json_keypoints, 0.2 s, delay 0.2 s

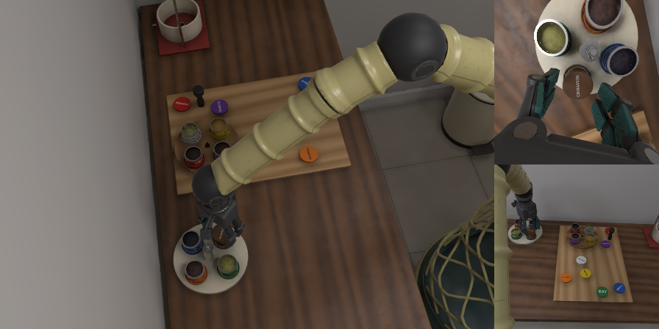R 863 -335 78, -1 -1 -100, 51 -86 0, 64. Base. Camera 974 215 1341, -16 -47 -87, -91 41 -5
{"arm": {"points": [863.6, -334.3, 198.3, 841.2, -298.7, 78.3, 884.2, -371.3, 78.3]}, "base": [0.0, 0.0, 0.000]}

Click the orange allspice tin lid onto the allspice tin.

{"arm": {"points": [790.5, -364.1, 214.8, 768.2, -328.4, 94.8, 811.2, -401.0, 94.9]}, "base": [0.2, 0.0, 0.000]}
